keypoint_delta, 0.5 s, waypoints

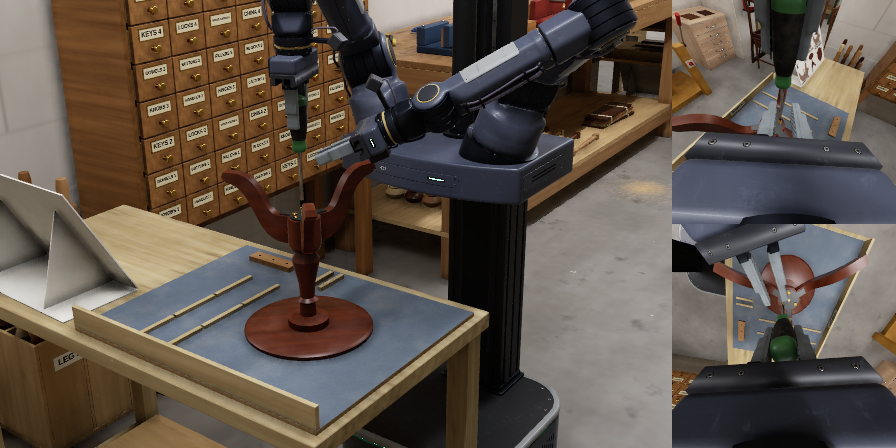R -82 424 1576, 1 100 0, -34 0 -94, 29. L -37 493 1573, -89 42 16, 17 -1 98, 20. Base. Camera 848, -1 37 93, 100 3 0

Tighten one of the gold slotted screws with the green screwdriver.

R499502502502500455496500543 L466521504500500495502500504 B500500500
